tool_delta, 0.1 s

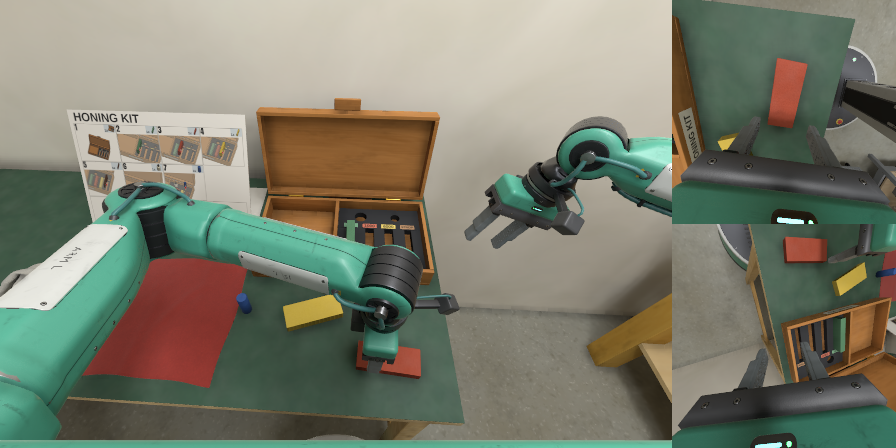R 270 445 360, -35 94 2, -94 -35 5, 49. L 68 554 206, 0 100 -1, -14 -1 -99, 68. Base. Head 0 48. Camera 1436, 0 75 66, 100 0 0

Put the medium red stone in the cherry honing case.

R500500500 L499498527500500500500
